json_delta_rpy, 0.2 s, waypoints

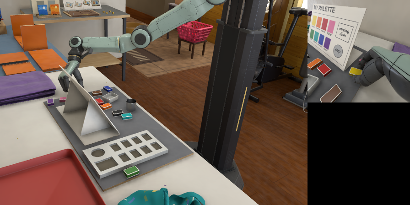R 682 -220 32, -19 45 -87, 92 39 0, 13, tips 19 33 149, 21 78 151, 8 52 89, -14 48 79. Base. Camera 1016 1057 689, -46 -75 -47, -87 49 6

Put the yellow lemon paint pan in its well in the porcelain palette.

{"arm": {"position": {"x": 0.5, "y": 0.0, "z": -0.1}, "grip": 0.00, "thumb": {"thumb_x": 1.0, "thumb_y": 10.3, "thumb_z": -3.0}, "index": {"index_x": 2.1, "index_y": -11.0, "index_z": -3.8}, "middle": {"middle_x": 0.0, "middle_y": 0.0, "middle_z": -4.1}, "ring": {"ring_x": 0.0, "ring_y": 0.0, "ring_z": -4.0}}}
